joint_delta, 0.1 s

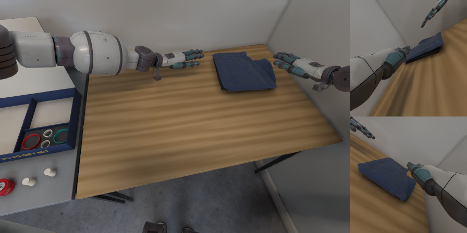R joints 52 59 -32 96 66 -40 -2, 786 -394 108, 24 12 -96, 89 37 27, 35, tips 72 128 91, 38 177 119, 6 189 126. L joints 102 43 -110 88 -7 0 88, 821 79 54, 28 -32 -91, -60 68 -43, 35, tips 72 -128 92, 37 -177 120, 6 -190 126. Torso joints 479. Base. Head 10 58. Camera 184 12 646, 52 9 -85, 17 -98 0

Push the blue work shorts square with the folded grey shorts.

R513491496495484481518500t500500500i500500501m500500501 L499500500500500499500499t500500500i500500500m500501500 B500500500 E500500
